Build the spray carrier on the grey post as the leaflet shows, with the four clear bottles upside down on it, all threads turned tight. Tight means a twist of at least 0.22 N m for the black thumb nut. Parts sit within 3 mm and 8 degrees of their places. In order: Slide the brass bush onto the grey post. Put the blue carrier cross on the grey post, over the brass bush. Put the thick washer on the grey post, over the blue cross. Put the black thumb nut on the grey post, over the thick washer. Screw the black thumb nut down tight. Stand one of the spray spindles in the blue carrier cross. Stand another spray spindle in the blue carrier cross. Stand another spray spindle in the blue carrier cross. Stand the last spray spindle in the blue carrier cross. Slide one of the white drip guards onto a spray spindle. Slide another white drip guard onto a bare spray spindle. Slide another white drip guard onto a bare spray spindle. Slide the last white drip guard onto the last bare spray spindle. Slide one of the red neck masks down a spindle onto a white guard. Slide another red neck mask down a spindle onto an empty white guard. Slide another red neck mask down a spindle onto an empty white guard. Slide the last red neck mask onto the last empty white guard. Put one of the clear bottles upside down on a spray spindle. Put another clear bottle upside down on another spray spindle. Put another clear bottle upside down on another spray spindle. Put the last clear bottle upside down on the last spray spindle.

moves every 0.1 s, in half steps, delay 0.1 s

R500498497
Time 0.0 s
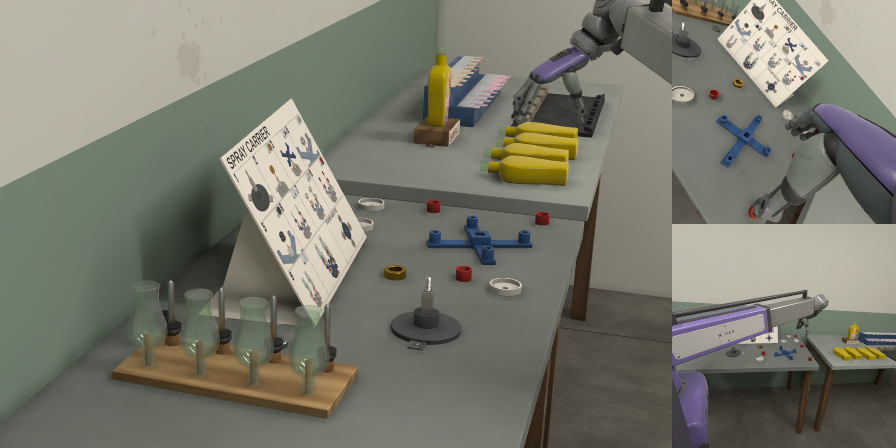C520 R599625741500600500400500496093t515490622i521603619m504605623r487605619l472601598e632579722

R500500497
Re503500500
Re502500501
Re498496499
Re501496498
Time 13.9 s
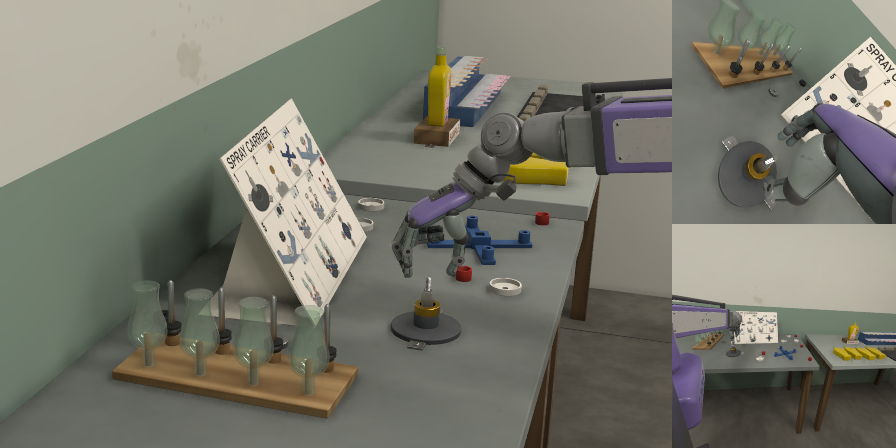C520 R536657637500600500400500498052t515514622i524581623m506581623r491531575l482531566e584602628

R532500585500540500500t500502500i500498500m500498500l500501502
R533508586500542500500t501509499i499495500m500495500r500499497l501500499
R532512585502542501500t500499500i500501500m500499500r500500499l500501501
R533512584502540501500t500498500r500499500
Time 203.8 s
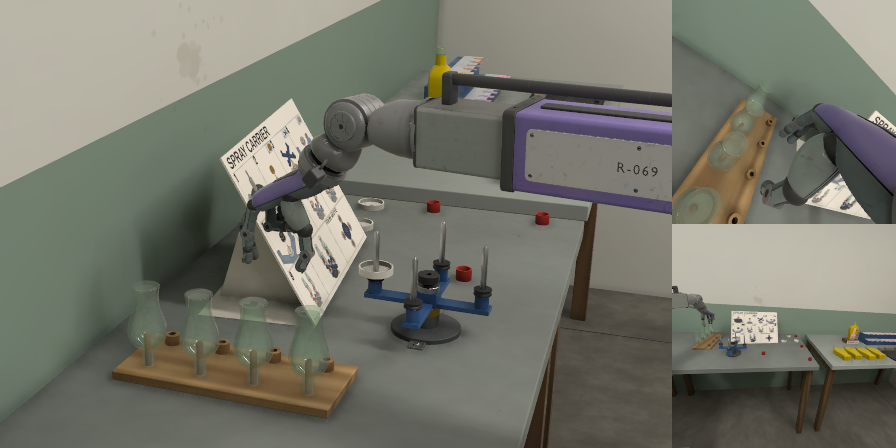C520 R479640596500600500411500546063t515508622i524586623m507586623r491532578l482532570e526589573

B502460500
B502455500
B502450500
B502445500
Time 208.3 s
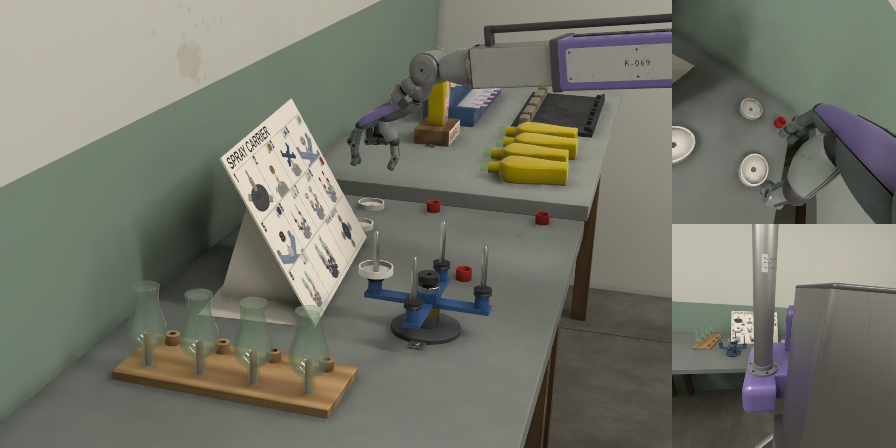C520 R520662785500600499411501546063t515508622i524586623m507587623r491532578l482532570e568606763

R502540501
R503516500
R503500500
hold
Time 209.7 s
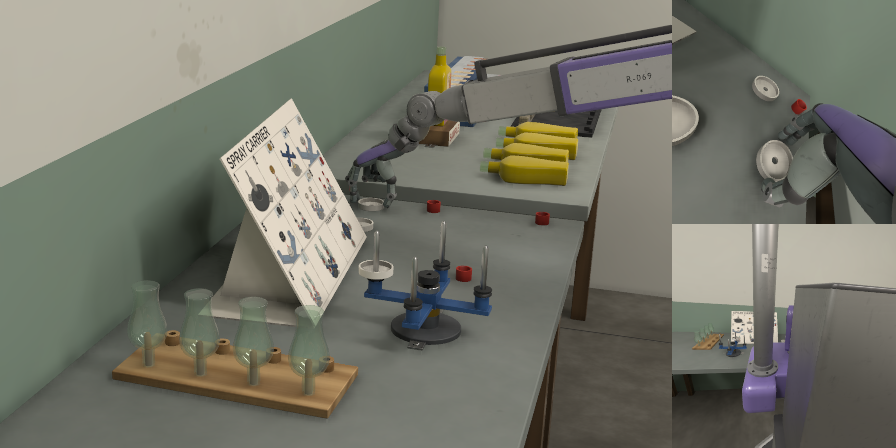C520 R520681786500600500411500546056t515512622i524582623m507583623r491532578l482532570e567623764

Rt500502500i500494500m500495500
Rt500502500i500499500m500495500
Rt500498500m500495500
Rt500502500i499499500m500499500
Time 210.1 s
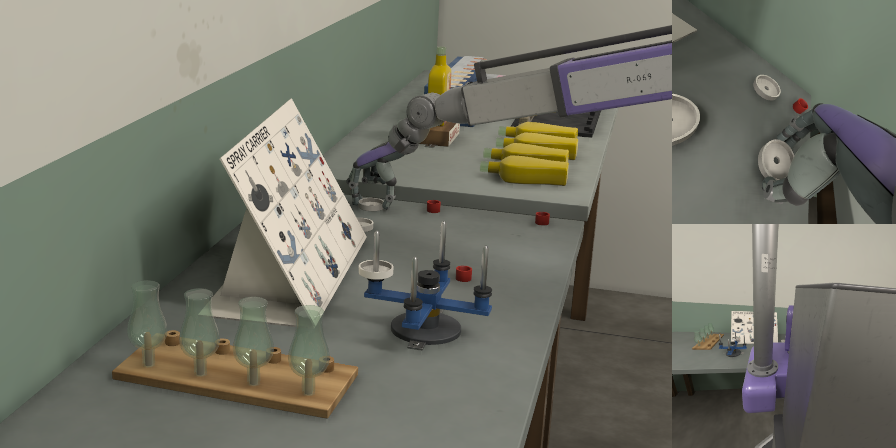C520 R519681786500600500411500546050t515513622i524577623m507578623r491532578l482532570e567624764

Rt500508499i499496500m500497499r500499498
Rt500515498i499493500m500495499r500499496l501499497
Rt501517497i499492499m499493498l502499496
Rm499492498r500499496
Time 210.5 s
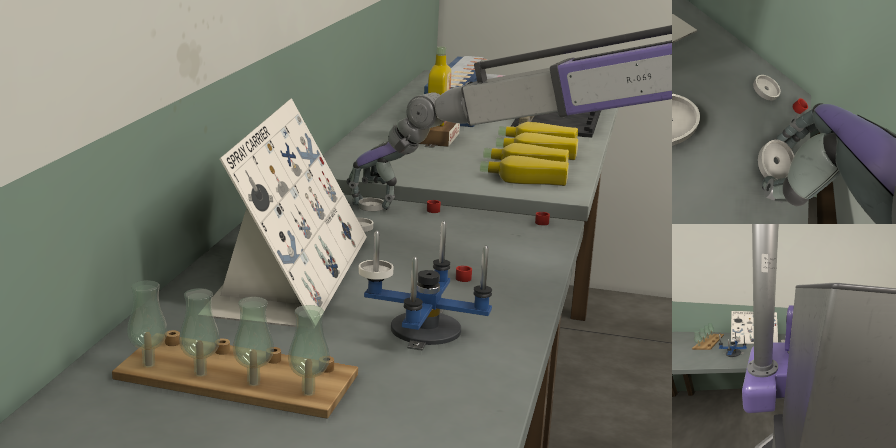C520 R519681786500600500411500546048t515514622i524577623m507577623r491531577l482532569e567624764

Rt501516497i499490499m500490498r500499496l502500496
Rr500499496l501499496
Rr500499496
R503492500r500499496l501499496
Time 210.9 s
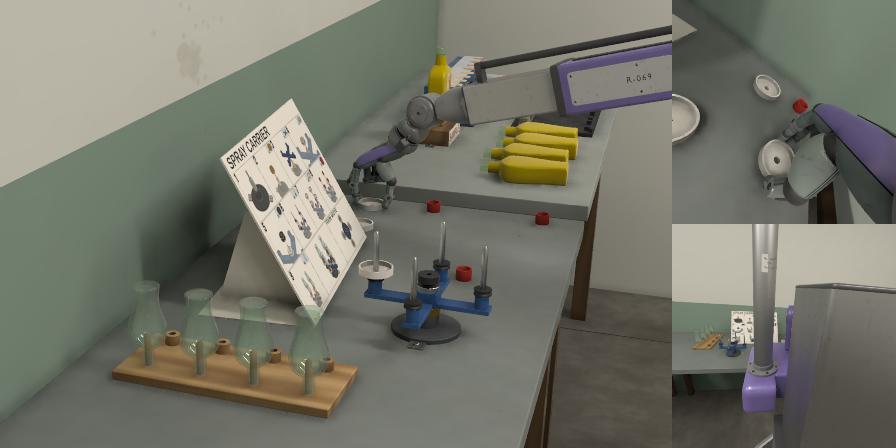C520 R519681786500600500411500546047t515514622i524576623m506577623r491530573l483531563e567624764

R503482500t501517497r500499496
R502468494
R502454484r500499496l500501498
R503444462
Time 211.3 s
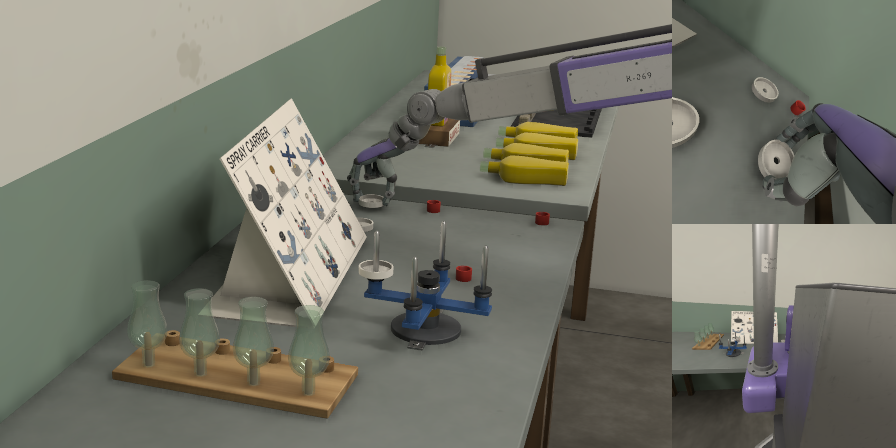C520 R520678786500600500411500546047t515514622i524576623m507576623r491529569l484530559e567621763

R503440438r500500496
R505448412500498500500
R504456396500496500500r500500496l500500499
R504464386
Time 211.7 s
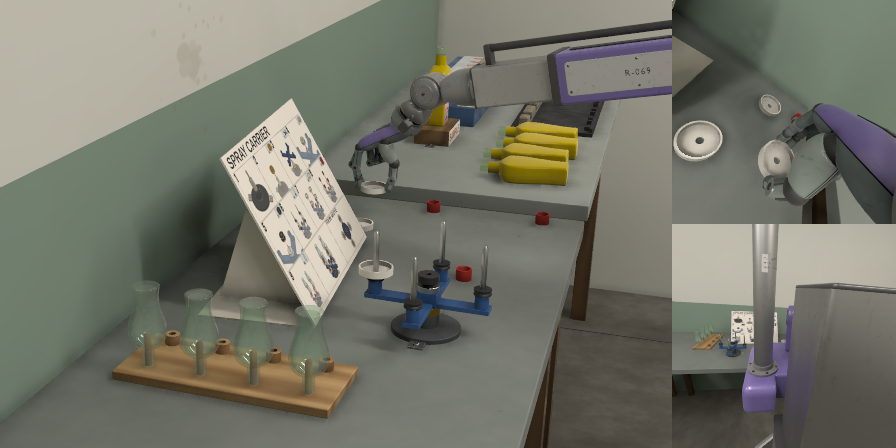C520 R520667773500600501411500545047t515514622i524576623m507576623r492529566l483531557e569611749

R504470384498496499500
R505472382
R505474382499496502500
R505474382499496502500
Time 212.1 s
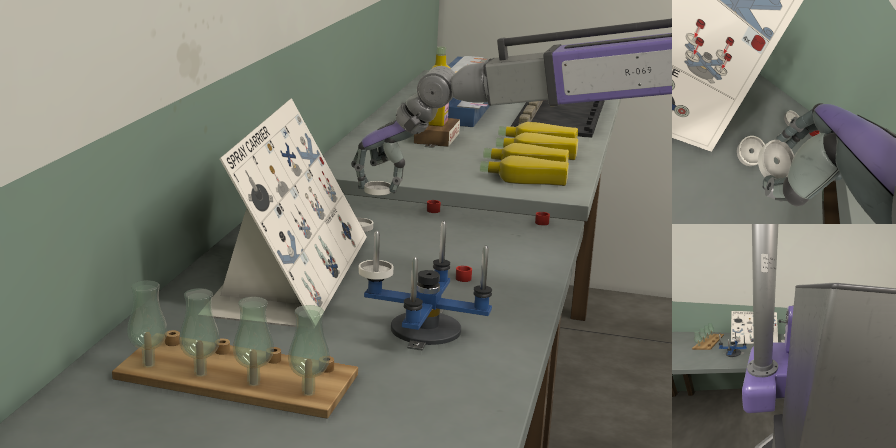C520 R521661750500600501410500544047t515514622i524576623m507576623r492528565l483531556e572606731

R505474385
R505474385498496499500
R505474385498496499500
R505474382498494499500
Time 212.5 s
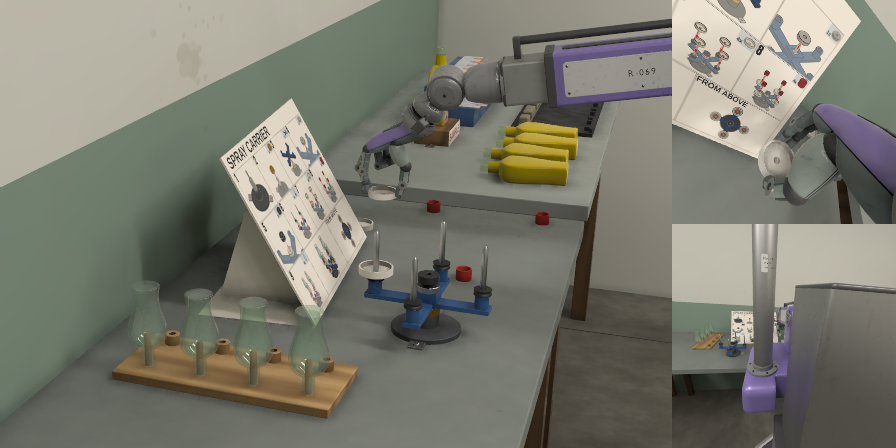C520 R522657731500600501409499542047t515514622i524576623m507576623r492528565l483531556e573603717

R505474385
R506474383499496502500
R505474385499496502500
R505474385
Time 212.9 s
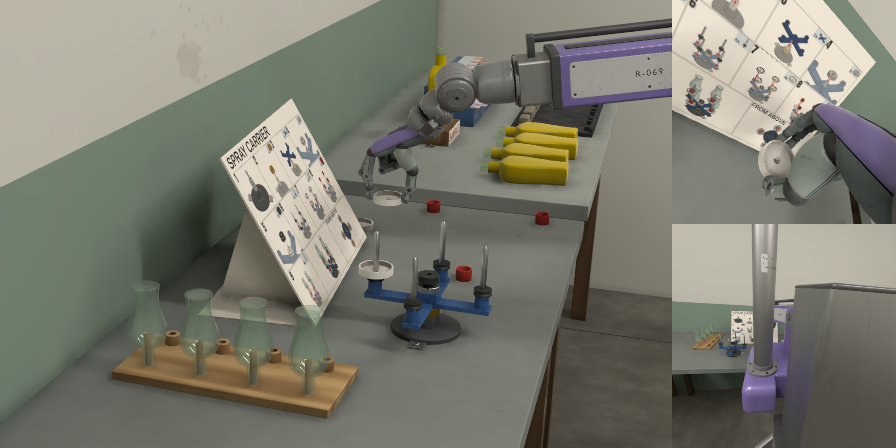C520 R523652708500600501408500540047t515514622i524576623m507576623r492528565l483531556e575599699

R504474384498496499500
R505474385498496499500
R504474386498496499500
R505474385497496500500
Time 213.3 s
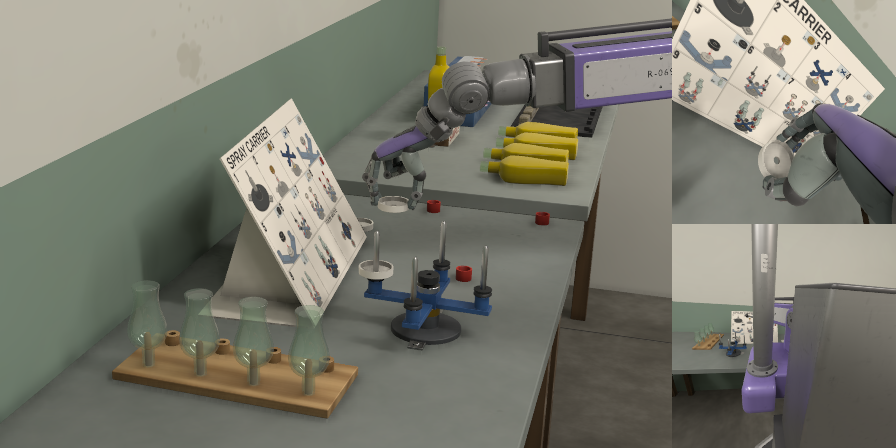C520 R524648685500600501407500537047t515514622i524576623m507576623r492528565l483531556e576595681

R505474385497496500500
R504474386500496500500
R504474386500496500500
R504474384498496499500
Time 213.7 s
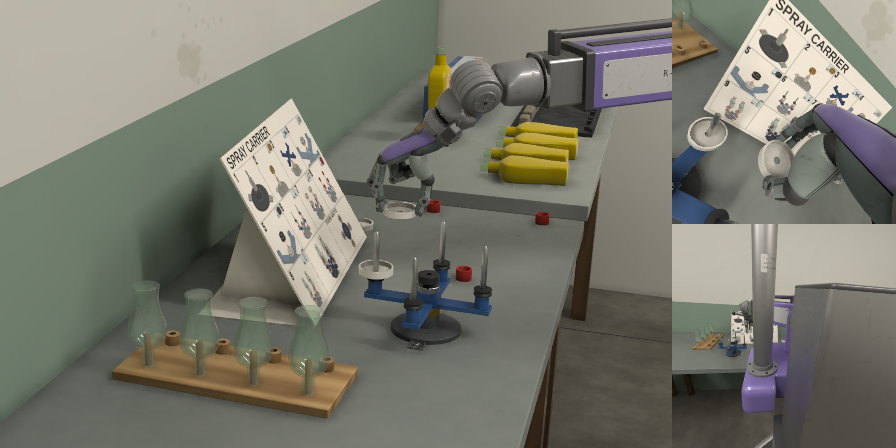C520 R525643663500600501406500535047t515514622i524576623m507576623r492528565l483531556e577591664

R506472383497496500500
R505472385498496499500
R505474385500496500500
R503478391498496499500
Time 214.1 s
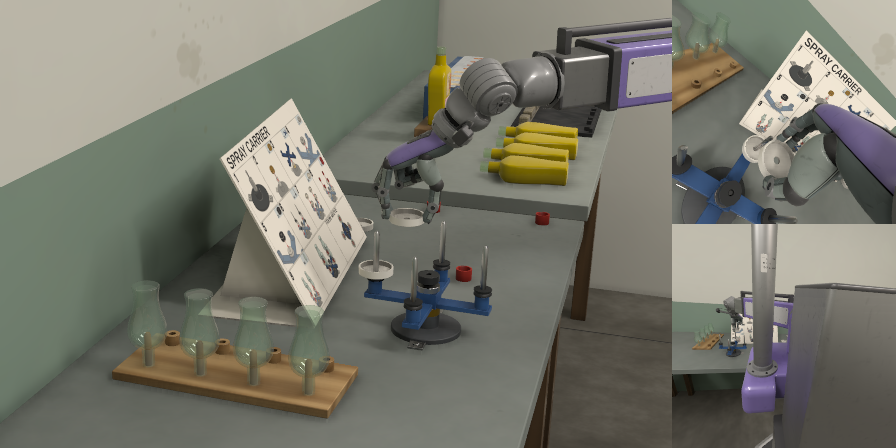C520 R526638640500600501406500533047t515514622i524576623m507576623r492528565l483531556e577587646

R503482398497496500500
R503496418
R504514441
R503520465500498500500
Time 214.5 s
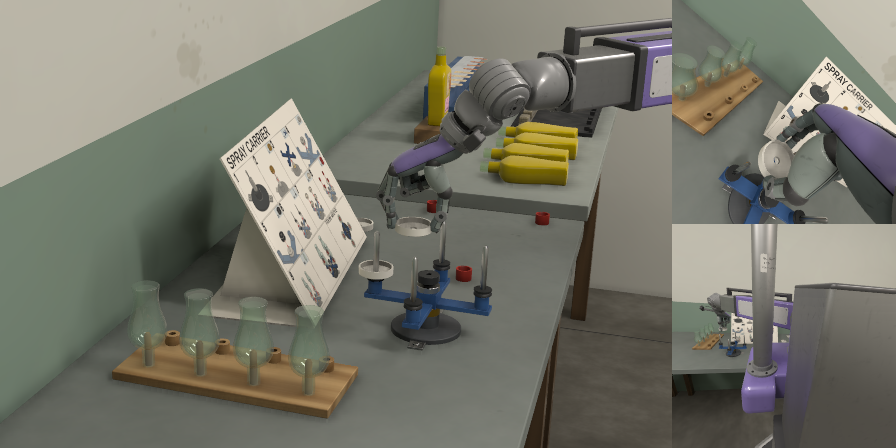C520 R527636619500600500405500531047t515514622i524576623m507576623r492528565l483531556e576586627

R503512485
R502502497
hold
R500498503
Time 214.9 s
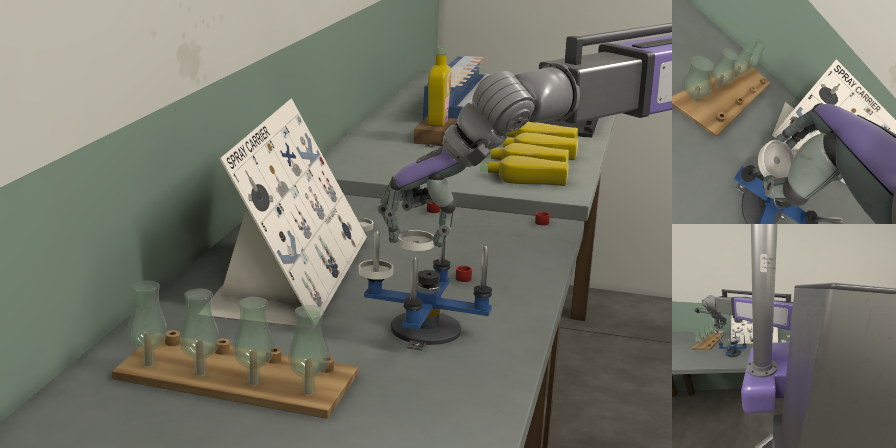C520 R528638616500600501405500530047t515514622i524576623m507576623r492528565l483531556e576587625

hold
hold
hold
R500498503
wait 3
R500514500
R500530500
R500534500
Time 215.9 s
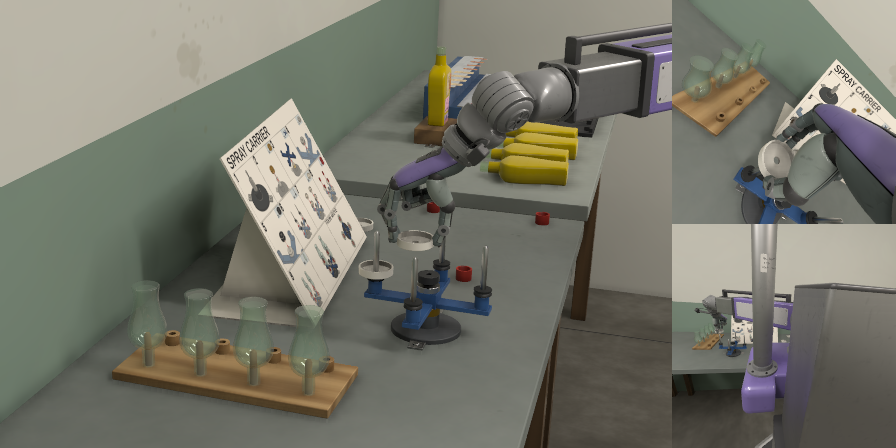C520 R527640616500600500405500530047t515514622i524576623m507576623r492528565l483531556e576589625

R502528501
R502524501
R502528501
R502534501
